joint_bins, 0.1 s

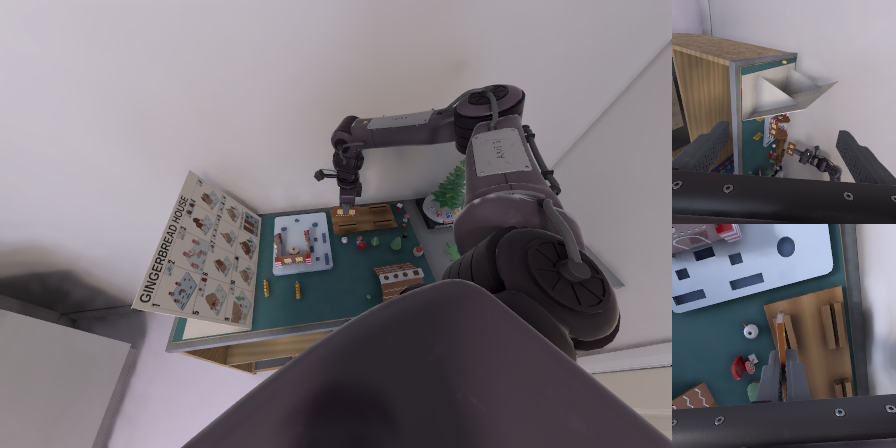R joints 98 58 -120 84 -66 6 -115, 500 -394 130, 1 0 -100, 77 -63 1, 4. L joints 105 146 -87 122 -72 48 138, 261 439 365, 66 -56 -50, 45 -23 86, 110. Torso joints 861. Base. Head -38 52. Camera 111 -46 715, 48 -38 -79, -61 -79 0

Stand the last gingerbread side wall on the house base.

127 126 134 129 123 127 155 0 128 128 128 128 128 128 128 255 128 128 128 128 128 128
